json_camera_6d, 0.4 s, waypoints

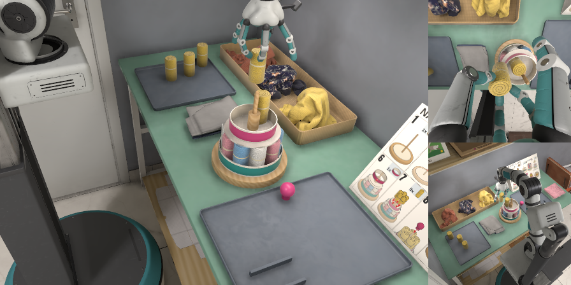R 123 -249 1026, -3 76 65, -52 54 -66, 37, tips 0 -26 146, 90 -29 145, 16 22 146, -16 22 146, -89 -29 145. Base. Camera 1574, 3 -76 -65
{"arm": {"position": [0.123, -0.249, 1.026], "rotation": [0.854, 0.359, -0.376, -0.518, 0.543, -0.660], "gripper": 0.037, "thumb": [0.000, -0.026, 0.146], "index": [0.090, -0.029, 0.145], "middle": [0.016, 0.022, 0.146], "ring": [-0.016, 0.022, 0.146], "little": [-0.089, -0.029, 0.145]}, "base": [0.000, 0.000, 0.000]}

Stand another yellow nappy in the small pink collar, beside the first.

{"arm": {"position": [0.151, -0.214, 0.942], "rotation": [0.828, 0.385, -0.408, -0.560, 0.520, -0.645], "gripper": 0.022, "thumb": [0.000, -0.022, 0.144], "index": [0.090, -0.029, 0.145], "middle": [0.013, 0.018, 0.144], "ring": [-0.013, 0.019, 0.145], "little": [-0.089, -0.029, 0.145]}, "base": [0.000, 0.000, 0.000]}
